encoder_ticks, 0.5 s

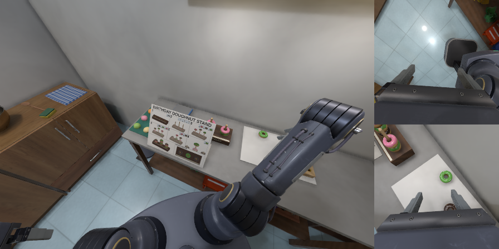R joints 54 31 -30 70 43 72 65, 311 -667 955, 47 19 -86, 36 -93 0, 73. L joints -13 -43 -27 121 -38 94 -12, 141 400 1086, 0 0 -100, 0 -100 0, 110. Torso joints 519. Base. Camera 46 -21 1530, 63 -17 -75, -26 -96 0
2662,2405,1709,2844,2537,2873,2792,73,1900,1562,1743,3422,1618,3122,1908,110,519,0,0,2048

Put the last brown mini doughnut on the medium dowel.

2810,2581,1734,2650,2601,2914,2749,73,1900,1562,1743,3423,1617,3122,1909,110,519,0,0,2048
